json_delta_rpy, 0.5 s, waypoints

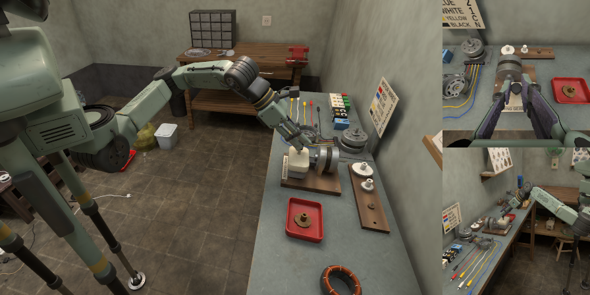R 708 -274 131, 47 -53 -71, -75 -66 0, 18. Base. Camera 243 -603 524, 41 67 -62, 84 -55 -4

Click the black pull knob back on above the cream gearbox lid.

{"arm": {"position": {"x": 0.1, "y": 0.2, "z": -6.9}, "rotation": {"roll": 0.1, "pitch": 0.0, "yaw": 0.0}, "grip": 0.00}, "base": {"forward": 0.0, "left": -0.1, "turn_left": 0.0}}
